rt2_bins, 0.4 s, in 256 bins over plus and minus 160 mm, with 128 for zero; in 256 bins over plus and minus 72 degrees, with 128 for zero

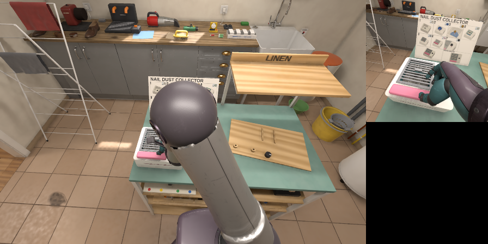R 434 284 161, 8 50 -86, 99 -17 0, 28, tips 15 17 124, 15 76 125, 7 43 74, -10 40 66, -22 39 60. Base. Camera 19 159 847, 64 3 -76, 4 -100 0

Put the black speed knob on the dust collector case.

0 139 53 132 130 127 106 181 128 128 128 128 128 128 128 128 128 128 128 128 128 128 128 128 128 128
